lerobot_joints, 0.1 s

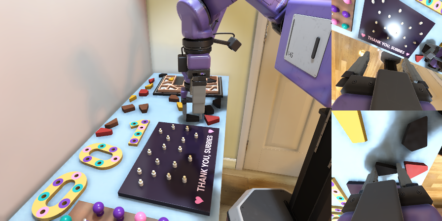R joints 130 -10 18 105 -10 -30 132, 453 -98 24, 0 0 -100, -100 0 0, 54. L joints 152 24 30 110 -19 -71 60, 461 167 233, 0 0 -100, 0 -100 0, 94. Torso joints 742. Base. Camera 505 656 473, 7 -87 -49, -100 -5 -6
{"right_j1.pos": 130.4, "right_j2.pos": -9.6, "right_j3.pos": 17.9, "right_j4.pos": 105.1, "right_j5.pos": -9.7, "right_j6.pos": -29.9, "right_j7.pos": 132.2, "right_grip.pos": 58, "left_j1.pos": 152.3, "left_j2.pos": 23.9, "left_j3.pos": 29.9, "left_j4.pos": 110.2, "left_j5.pos": -18.8, "left_j6.pos": -71.2, "left_j7.pos": 60.3, "left_grip.pos": 100, "t1.pos": 742.5, "forward.pos": 0.0, "left.pos": 0.0, "turn_left.pos": 0.0}

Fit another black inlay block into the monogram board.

{"right_j1.pos": 135.8, "right_j2.pos": -6.4, "right_j3.pos": 18.8, "right_j4.pos": 109.3, "right_j5.pos": -10.4, "right_j6.pos": -32.1, "right_j7.pos": 129.3, "right_grip.pos": 47, "left_j1.pos": 152.4, "left_j2.pos": 23.9, "left_j3.pos": 29.9, "left_j4.pos": 110.4, "left_j5.pos": -18.8, "left_j6.pos": -71.2, "left_j7.pos": 60.4, "left_grip.pos": 100, "t1.pos": 742.5, "forward.pos": 0.1, "left.pos": 0.0, "turn_left.pos": 0.0}
